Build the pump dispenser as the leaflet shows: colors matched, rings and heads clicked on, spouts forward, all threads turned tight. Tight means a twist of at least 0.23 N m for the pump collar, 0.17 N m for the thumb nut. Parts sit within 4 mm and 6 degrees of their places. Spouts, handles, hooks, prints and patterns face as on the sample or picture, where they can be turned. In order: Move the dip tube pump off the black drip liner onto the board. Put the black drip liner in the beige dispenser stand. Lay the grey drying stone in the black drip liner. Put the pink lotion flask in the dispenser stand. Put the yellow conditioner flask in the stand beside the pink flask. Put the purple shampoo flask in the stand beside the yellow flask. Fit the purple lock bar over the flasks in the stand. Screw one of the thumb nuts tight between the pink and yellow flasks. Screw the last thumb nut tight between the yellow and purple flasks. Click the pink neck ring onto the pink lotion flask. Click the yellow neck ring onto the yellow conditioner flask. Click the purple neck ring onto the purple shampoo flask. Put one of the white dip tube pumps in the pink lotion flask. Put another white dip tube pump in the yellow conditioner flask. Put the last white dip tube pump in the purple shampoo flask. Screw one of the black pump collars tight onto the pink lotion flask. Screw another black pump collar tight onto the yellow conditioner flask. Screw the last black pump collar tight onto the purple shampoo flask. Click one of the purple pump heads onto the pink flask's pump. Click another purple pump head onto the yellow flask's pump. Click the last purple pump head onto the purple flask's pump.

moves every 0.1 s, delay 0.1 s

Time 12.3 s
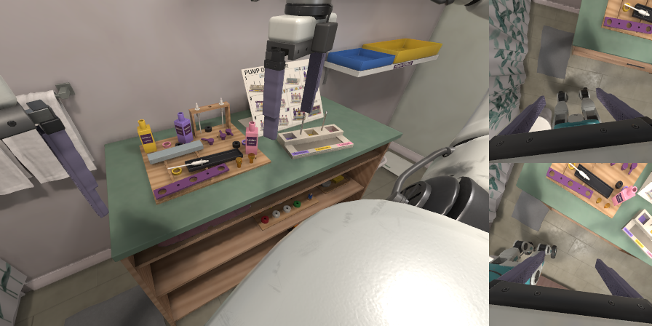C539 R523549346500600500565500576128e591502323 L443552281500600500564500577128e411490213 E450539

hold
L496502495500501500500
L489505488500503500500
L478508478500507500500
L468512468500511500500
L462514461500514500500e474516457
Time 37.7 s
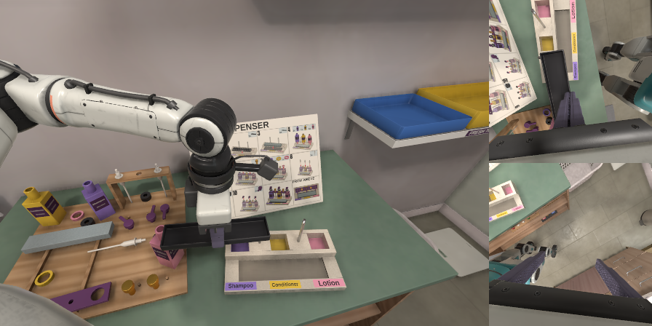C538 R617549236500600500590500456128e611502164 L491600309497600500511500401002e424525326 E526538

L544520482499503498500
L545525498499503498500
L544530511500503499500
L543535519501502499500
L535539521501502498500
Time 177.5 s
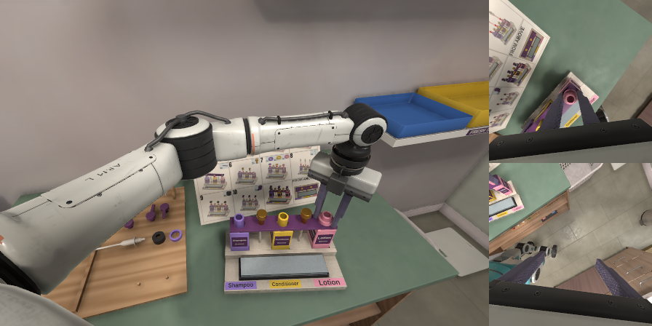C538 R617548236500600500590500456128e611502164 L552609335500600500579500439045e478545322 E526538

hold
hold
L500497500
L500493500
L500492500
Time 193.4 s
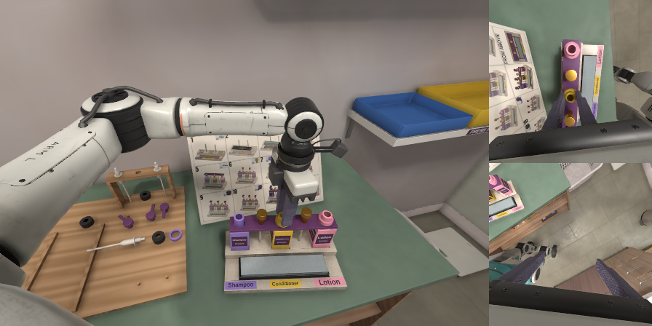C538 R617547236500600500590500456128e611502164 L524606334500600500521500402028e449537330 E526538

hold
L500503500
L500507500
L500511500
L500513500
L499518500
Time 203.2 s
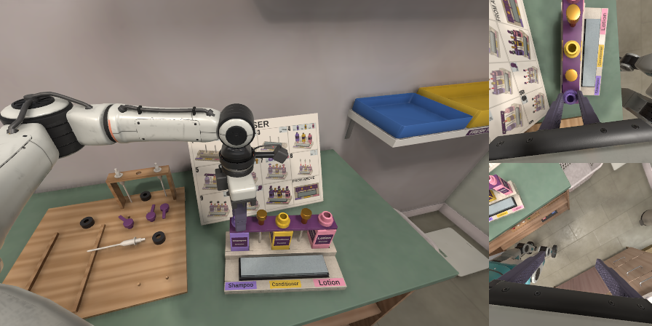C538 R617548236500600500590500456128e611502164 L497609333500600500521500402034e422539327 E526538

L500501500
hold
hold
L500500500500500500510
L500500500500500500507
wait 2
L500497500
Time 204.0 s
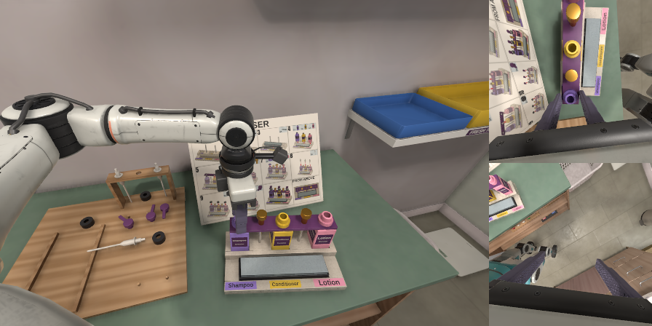C538 R617548236500600500590500456128e611502164 L497610333500600500521500402044e422539327 E526538

L500492500
L500492500
L500496500
hold
hold
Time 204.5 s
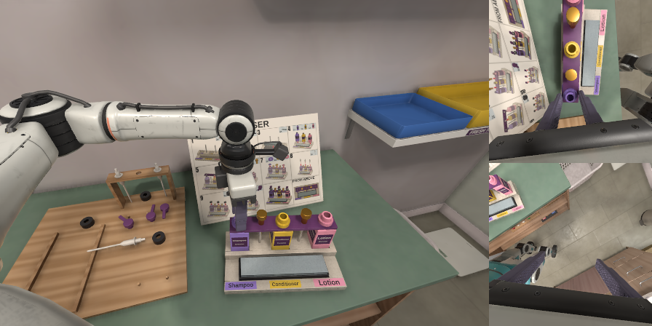C538 R617548236500600500590500456128e611502164 L497607333500600500521500402041e422538327 E526538

hold
hold
L500500500500500500486
hold
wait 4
L501502500
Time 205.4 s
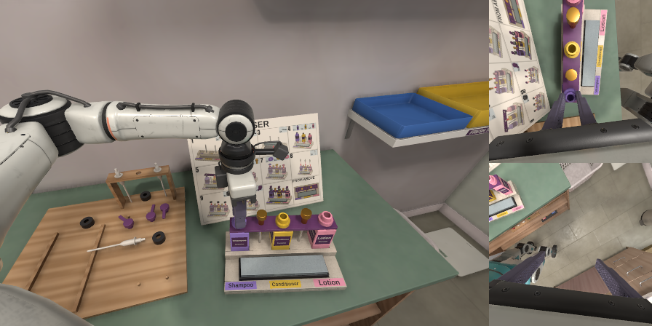C538 R617548236500600500590500456128e611502164 L497607333500600500520500402027e422538327 E526538

L500506500
L500510500
L500513500
L499518500
L499522500
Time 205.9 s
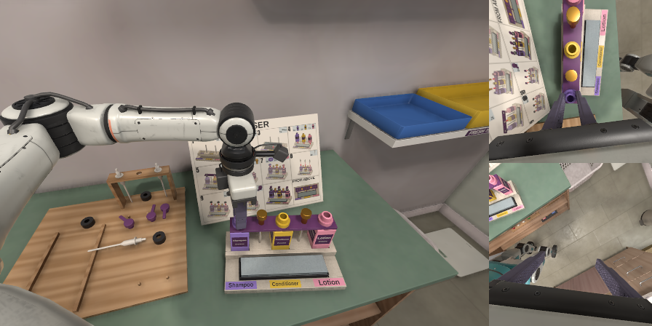C537 R617548236500600500590500456128e611502165 L497608334501600501520501402027e422539328 E526538

L499524500
hold
L499521500
L499514500
L499507500
L499500500
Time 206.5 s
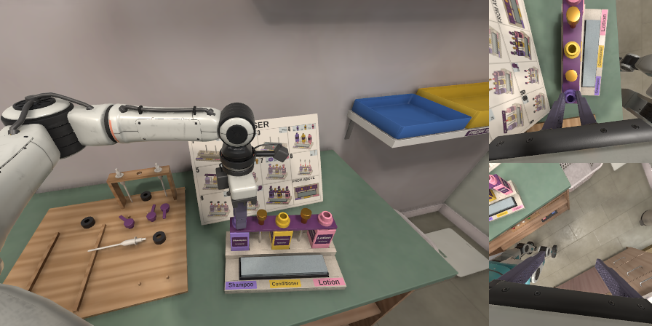C537 R617548236500600500590500456128e611502164 L497608333500600500520500402027e422539327 E526538

L500496500
L500496500
hold
hold
L500500500
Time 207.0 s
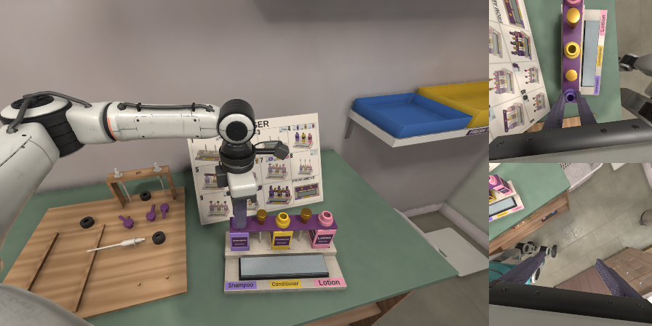C538 R617548236500600500590500456128e611502164 L497607333500600500521500402027e422538327 E526538

L500495500
L500485500
L494478502501498500500
L484478506502495499500e482489494
L470482511503492498500e468490488
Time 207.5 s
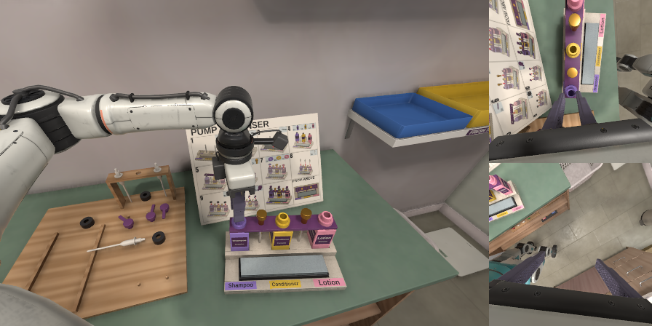C538 R617548236500600500590500456128e611502164 L494599334501600502524502403027e418535326 E526538

L455487516505488498500
L446491520506485497500
L442493521507483496500
L442495521507482495500
L442497522507481495500
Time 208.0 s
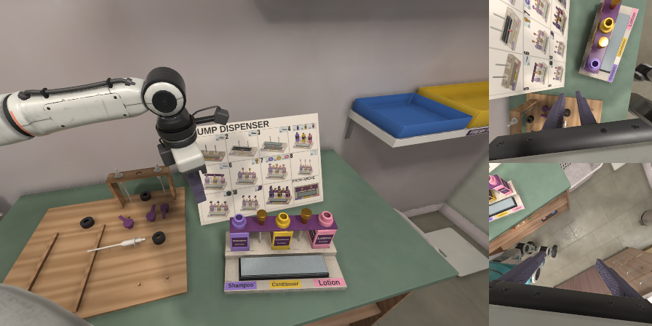C538 R617548236500600500590500456128e611502164 L462594346506599515554510416027e391535310 E526538

L441497522507481494500
L441497522508480493500
L441498522508480493500
L441498522507481492500
L442498523507482492500e481504459
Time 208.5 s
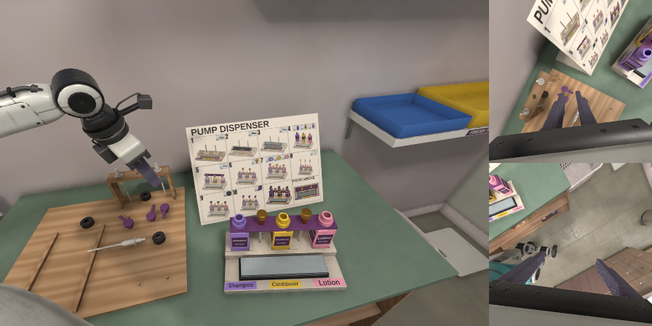C538 R617548236500600500590500456128e611502164 L434592357512595530579510440027e373537284 E526538

Re500501500 L442499523506483492500e487506464
L443500522505485492500e491506470
L446501522505487492500
L456505519504490494500
L471508515503493496500
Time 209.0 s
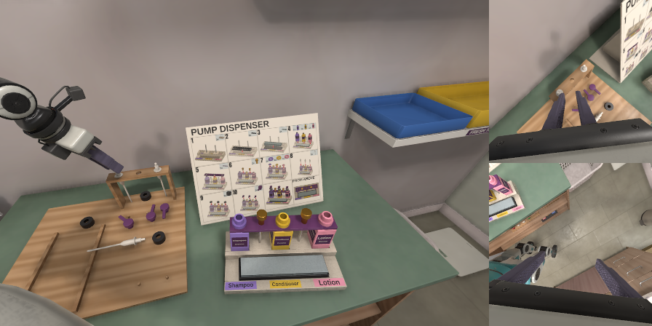C537 R617548236500600500590500456128e611502164 L405593369516589542593501463027e368539270 E526538

L485507510501496498500
L494504505
hold
hold
hold
hold
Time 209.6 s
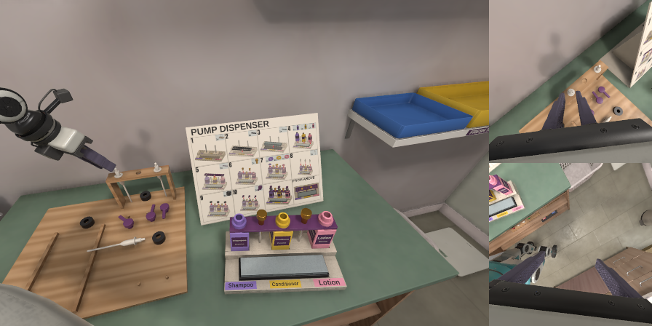C538 R617548236500600500590500456128e611502164 L401595371516589544594500466027e368539270 E526538

hold
L501500500
hold
L501500500
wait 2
L501506503
L502512506
L503517508
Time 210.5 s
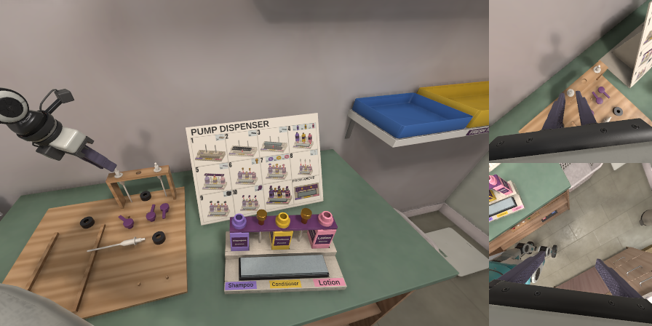C537 R617548236500600500590500456128e611502164 L401597372516589544594500466027e368538272 E526538

L503518509
L503516508
L502513506
L501507504501499500500
hold
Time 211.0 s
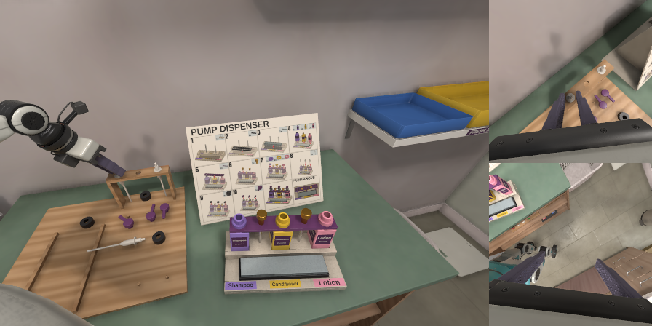C538 R617548236500600500590500456128e611502164 L403605376516589544594500466027e369538276 E526538

hold
hold
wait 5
L499500501500500500481
hold
L500500500
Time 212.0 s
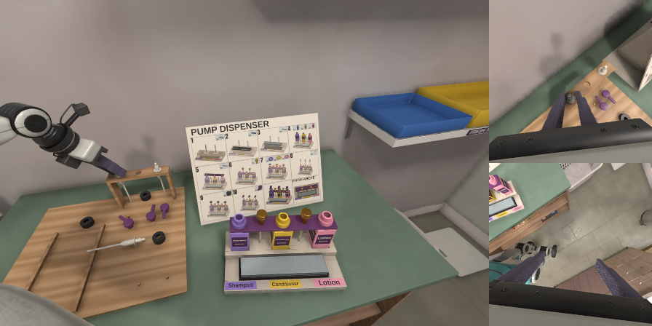C538 R617548236500600500590500456128e611502164 L402605377516588544594500467027e369538275 E526538

hold
hold
L500500500500500500497
hold
L500500500500500500497
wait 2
L500490500
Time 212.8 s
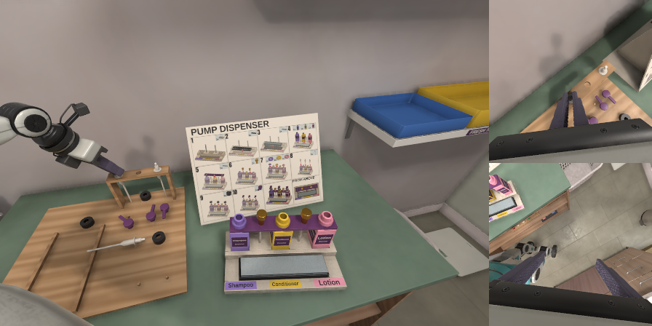C538 R617548236500600500590500456128e611502164 L403605377516588544594500467010e369538275 E526538

L500477500
L500463500
L501453500
L501448500e503502507
L500449500e504502511
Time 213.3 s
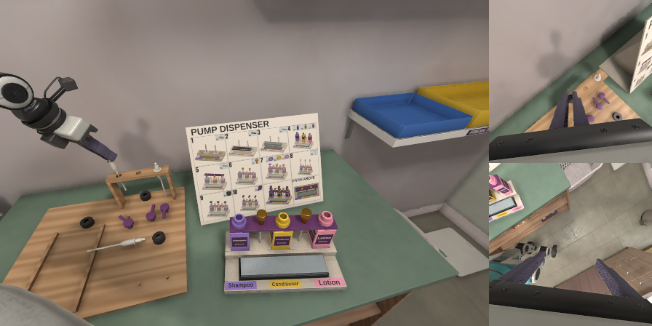C538 R617548236500600500590500456128e611502164 L403581377516588545594500467010e370538276 E526538

L501460499
L505473498
L517485495
L531493490
L545499486
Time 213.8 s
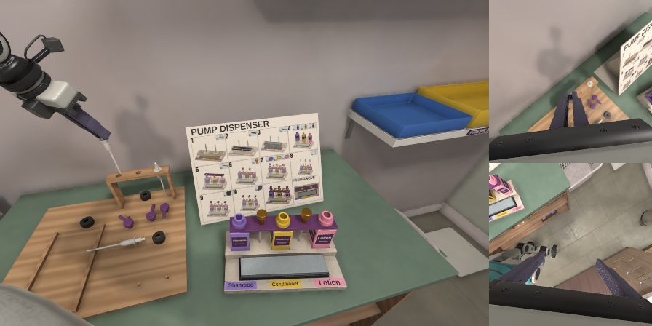C538 R617548236500600500590500456128e611502164 L410571374515588544594500467010e371538280 E526538

L554500485
L557501485
L558501485
L559501485
L560501485
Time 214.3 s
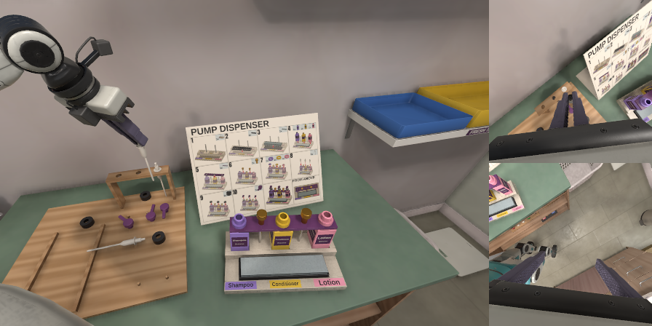C538 R617548236500600500590500456128e611502164 L440571366515588545594501467010e376536290 E526538

L559500486e524492534
L559500487e529489537
L559499488500499499500
L559499487
L559498488
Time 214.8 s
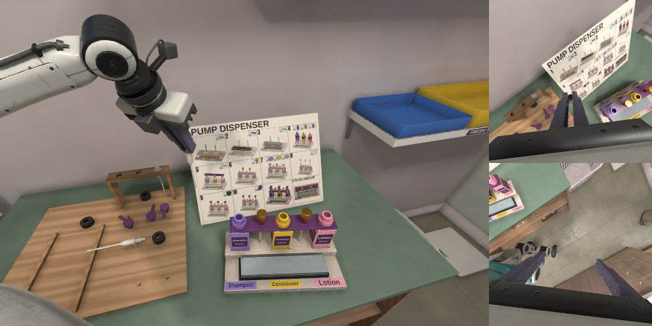C538 R617548236500600500590500456128e611502164 L476571357515588545595500468010e392531310 E526538

L560498488
L560497488e553487530
L559497487500500500500e555486525
L559497487e557488520
L560496487500500499500
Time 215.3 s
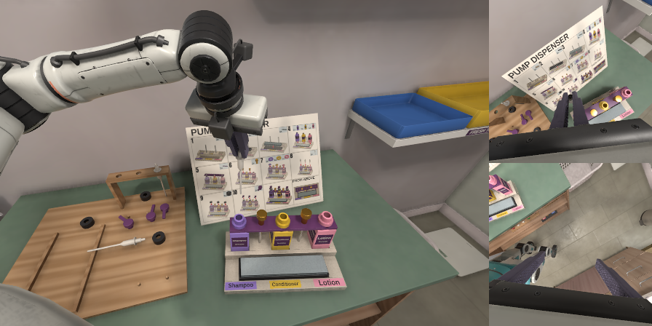C538 R617548236500600500590500456128e611502164 L505569351514588544595501469010e422524326 E526538

L559495486
L559495485
L559496485
L557496484e557490494
L553497482
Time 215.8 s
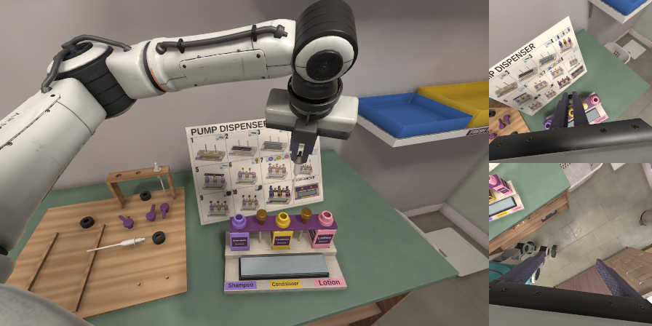C538 R617548236500600500590500456128e611502164 L539567342514589544595501469010e454520327 E526538

L546499481500500499500
L533504485
L519507490
L508506495
hold
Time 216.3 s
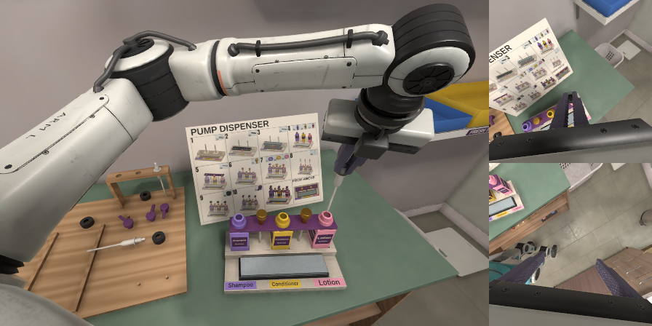C538 R617548236500600500590500456128e611502164 L552569336514588544595500469010e470520323 E526538

hold
hold
L500505500
L500511500
L500517500
L500520500
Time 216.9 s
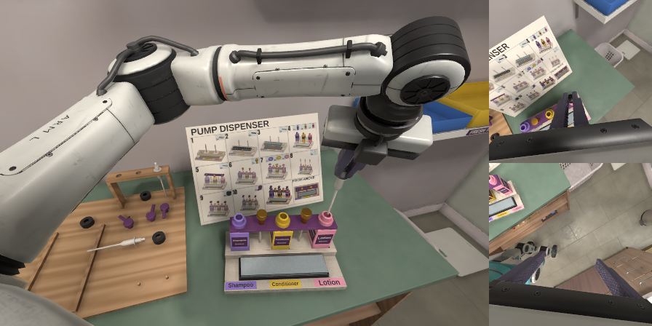C538 R617548236500600500590500456128e611502164 L552572336515588544595500469010e470522324 E526538

L500521500e499507502
L500522500
L500522500
L499523500
L500522500
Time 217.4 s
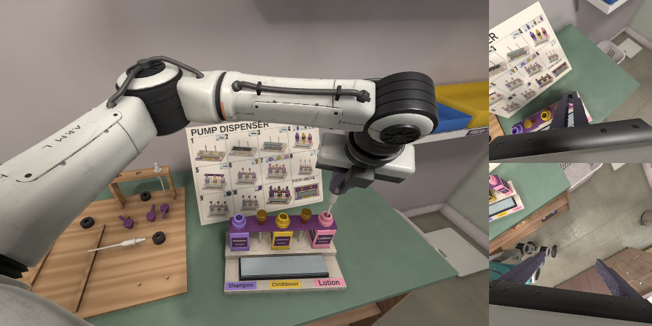C538 R617548236500600500590500456128e611502164 L552584336515588544595500469010e469528325 E526538

L500523500
L500523500
L500522500
L500520500
L500518500
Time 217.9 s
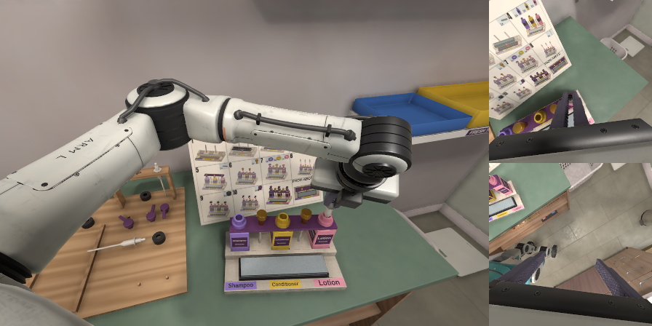C538 R617548236500600500590500456128e611502164 L552598336515588544595500469010e470535325 E526538

L500515500e500503500
L500511500e500501500
L500505499e500501500
Le500501500
L500500500
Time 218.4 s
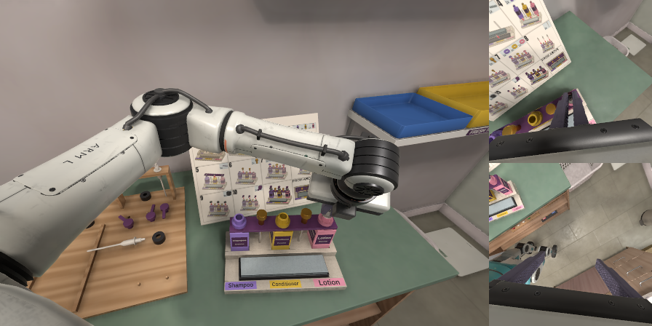C538 R617548236500600500590500456128e611502164 L552602336515588544595500469010e470536325 E526538

hold
L500500500500500500515
hold
hold
hold
L500499500
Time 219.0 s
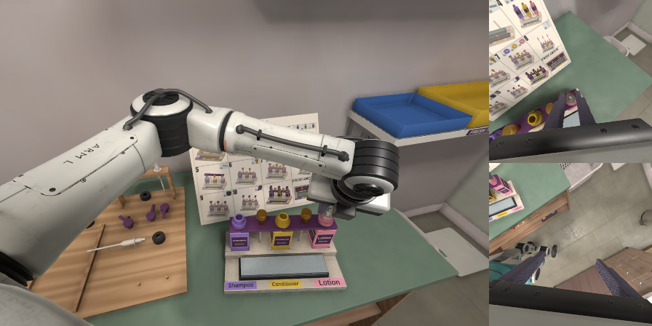C538 R617548236500600500590500456128e611502164 L552602336515588544595500469025e470536325 E526538

L498492496
L497484492
L493481492
L487483496
L475488503
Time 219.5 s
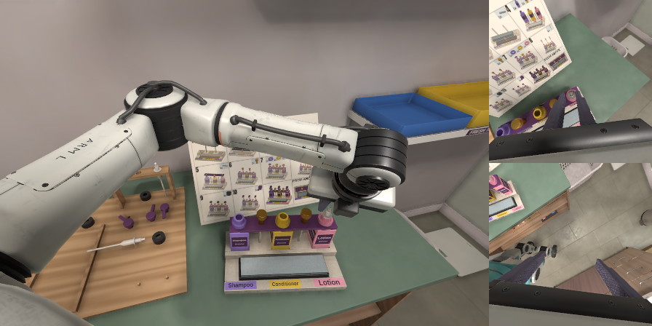C538 R617548236500600500590500456128e611502164 L547594333515588544595500469025e467532326 E526538

L462492510
L451494515500501500500
L446496518e442496506
L444497519500501501500e441496501
L444498520e440498496
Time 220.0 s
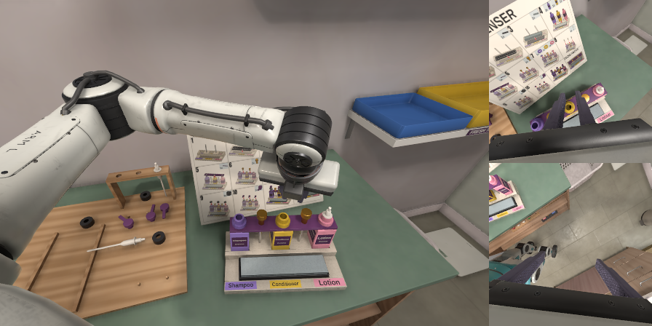C538 R617548236500600500590500456128e611502164 L520592342516588545594500467025e440531330 E526538

L444499520500501501500
L444500520
L444499520
L444499520500501501500
L444500520
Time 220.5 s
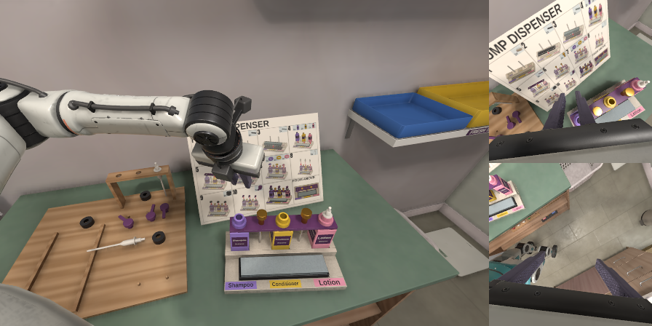C538 R617548236500600500590500456128e611502164 L493591352516588544594500466025e407533320 E526538

L444500521500501500500e450502466
L444500521500501500500
L444500521
L444500521500501501500
L445501521
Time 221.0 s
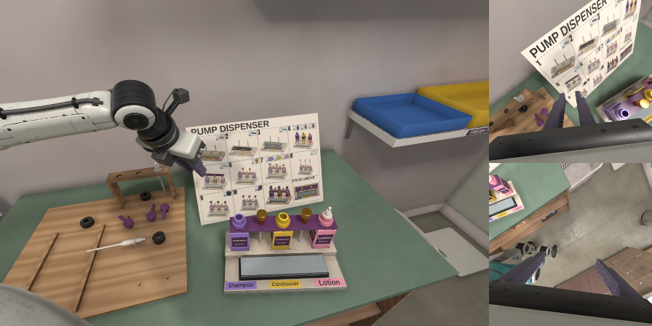C538 R617548236500600500590500456128e611502164 L462591364517588544593500464025e383536301 E526538

L445501521
L445502522500501500500
L448503521
L453504520
L466506517
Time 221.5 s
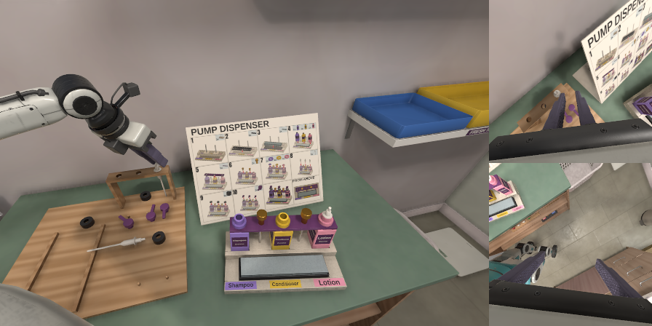C538 R617548236500600500590500456128e611502164 L432593376518588543593499462025e374537288 E526538

L479508512500500501500
L490506507
hold
hold
hold
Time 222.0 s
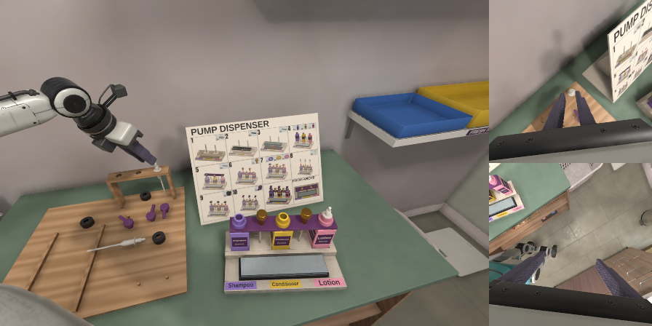C538 R617548236500600500590500456128e611502164 L428595378518588543593500462025e374537287 E526538

hold
L502506503
L503512506
L504517508
L504519508
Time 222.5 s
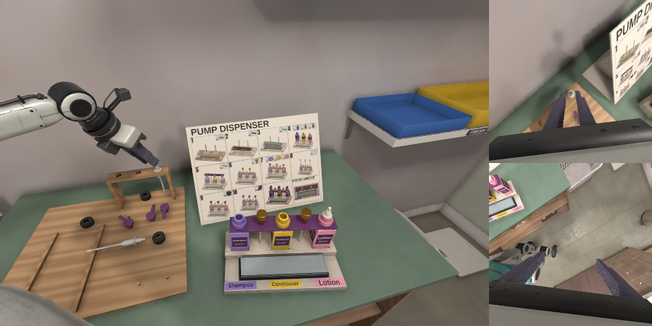C538 R617548236500600500590500456128e611502164 L430600381518589543593500462025e375537289 E526538

L504517507
L503513506
L502507504
hold
hold
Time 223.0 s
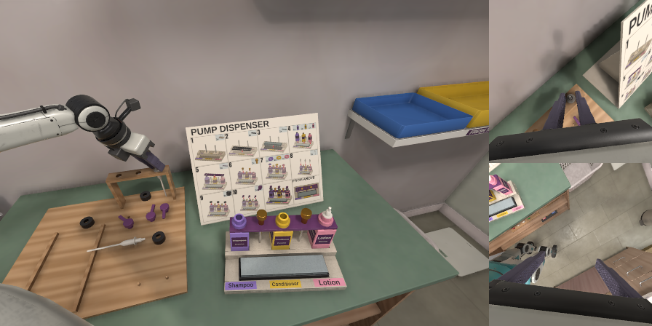C538 R617548236500600500590500456128e611502164 L431605383518588543593500462025e377538292 E526538

hold
L500500500500501500483
hold
hold
hold
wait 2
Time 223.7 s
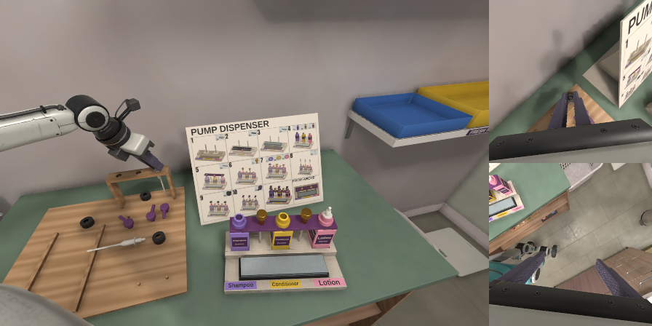C538 R617548236500600500590500456128e611502164 L431605383518588543592500461010e377538292 E526538

hold
L500500500500499500497
hold
hold
L500489500
L500477500
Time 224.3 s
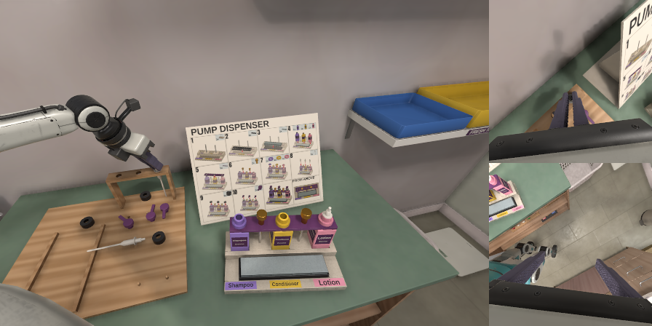C538 R617548236500600500590500456128e611502164 L431605383518589543593500462010e377538292 E526538

L500462500
L500451500
L500444500
L501442499
L505448498
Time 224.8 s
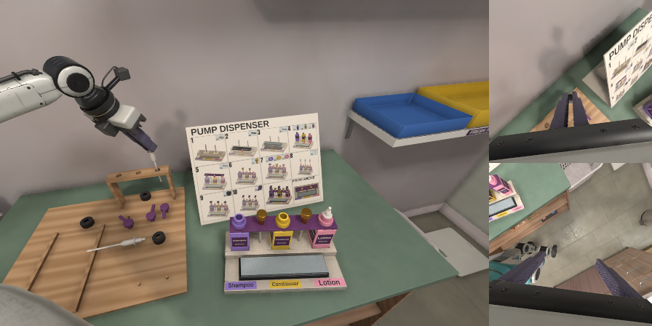C538 R617548236500600500590500456128e611502164 L431580383518588543593500462010e378536294 E526538

L511458494
Re500500500 L525469488e508490511
L539477481500499500500
L548484476
L553491473500499500500
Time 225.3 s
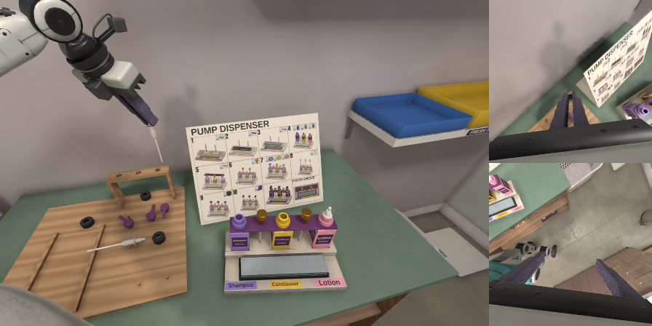C538 R617548236500600500590500456128e611502164 L444561377517588544593500463010e383531301 E526538

L554495473500499500500
L555497473500499500500
L555498472499499500500e528485524
L555498472499499499500e532484524
L554499472499499499500e535484523
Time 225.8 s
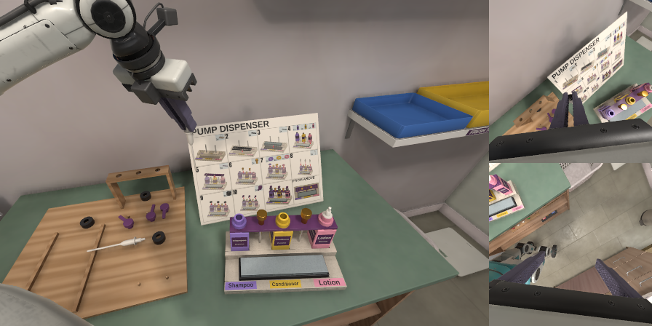C538 R617548236500600500590500456128e611502164 L473559361516588544594501465010e397524313 E526538

L555501472500499499500
L555502473500499500500
L555503473499499500500
L554504472499499499500
L553507473500499499500e553488511
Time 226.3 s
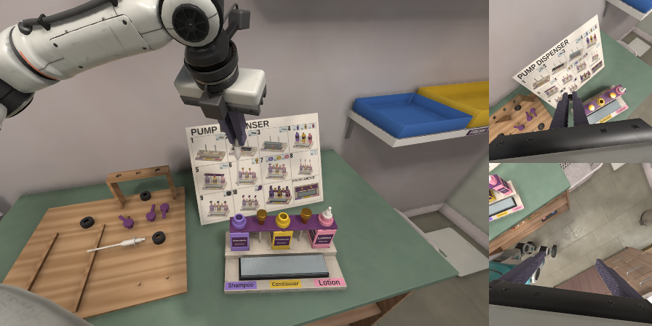C538 R617548236500600500590500456128e611502164 L503559346514589544595501468010e423517324 E526538

L549511475e551491507
L543515479500499499500e544496504
L528519486
L514518493
L504512497
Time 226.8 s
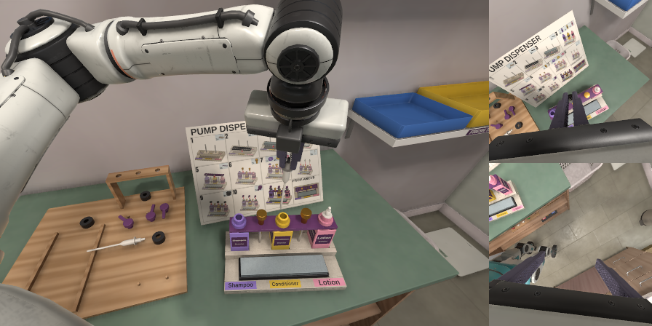C538 R617548236500600500590500456128e611502164 L524568335514588544595500470010e443516327 E526538

hold
L500500500
hold
L500501501
L500505500
L500511500
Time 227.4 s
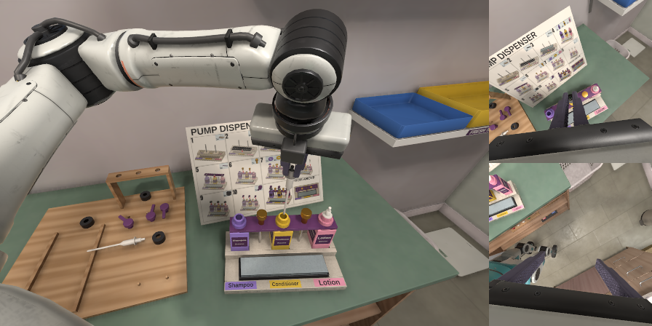C538 R617548236500600500590500456128e611502164 L525570335515588544595500469010e443517327 E526538

L500516500
L499519500
L500521500
L500523500
L500523500
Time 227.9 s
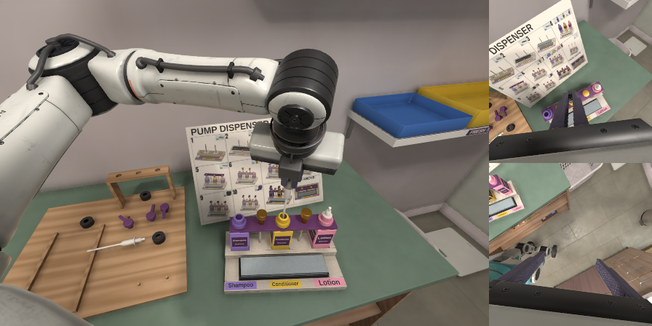C538 R617548236500600500590500456128e611502164 L525579335515588544595500469010e443522328 E526538

L500523500
L500522500e502508501
L500522500
L500522500
L500523500
